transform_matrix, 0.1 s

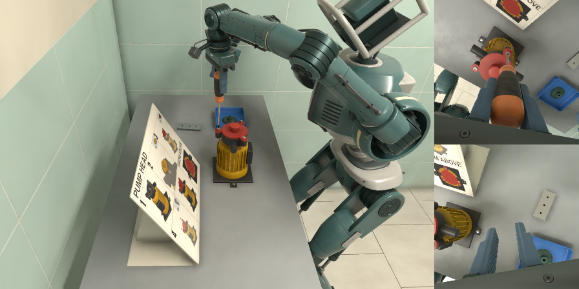R 404 -288 278, 39 15 -91, 35 -94 -1, 24. L 431 -86 338, -6 -2 -100, 20 -98 1, 29. Base. Camera 644 824 808, -18 -78 -59, -98 20 3
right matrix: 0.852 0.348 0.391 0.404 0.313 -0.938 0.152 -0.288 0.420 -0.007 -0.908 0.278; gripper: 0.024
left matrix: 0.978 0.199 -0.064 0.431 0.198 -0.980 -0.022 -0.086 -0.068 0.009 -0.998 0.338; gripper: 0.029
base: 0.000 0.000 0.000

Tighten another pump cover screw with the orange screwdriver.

right matrix: 0.852 0.348 0.391 0.404 0.313 -0.937 0.152 -0.288 0.419 -0.007 -0.908 0.278
left matrix: 0.943 -0.326 -0.063 0.432 -0.325 -0.946 0.022 -0.085 -0.067 0.000 -0.998 0.333; gripper: 0.000
